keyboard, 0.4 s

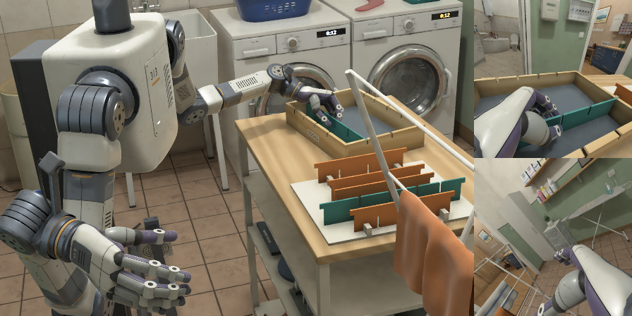R -123 502 736, 94 27 20, 22 -4 -97, 96, tips 15 -12 123, 21 106 124, 4 106 125, -13 107 122, -28 104 102. L 226 796 1828, 31 71 -63, -94 15 -30, 12, tips 15 -34 124, 21 -61 125, 4 -60 125, -12 -58 122, -29 -60 109. Base. Camera 851, -3 44 90, 100 8 0

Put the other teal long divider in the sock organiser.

L> r4 z5 ring 0 -1 0 little 1 0 0
